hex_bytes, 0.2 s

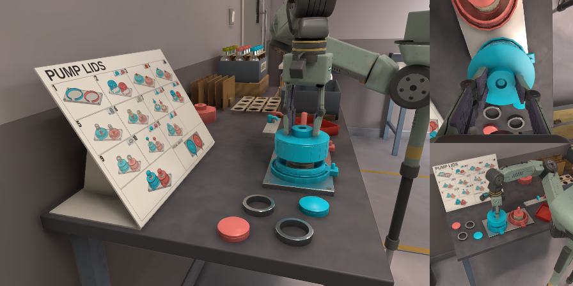R 181 198 619, 0 100 0, 87 0 -50, 42. Base. Camera 315, -1 35 94, 100 2 0

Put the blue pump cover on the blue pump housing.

7FD801862800800800ADB800800800
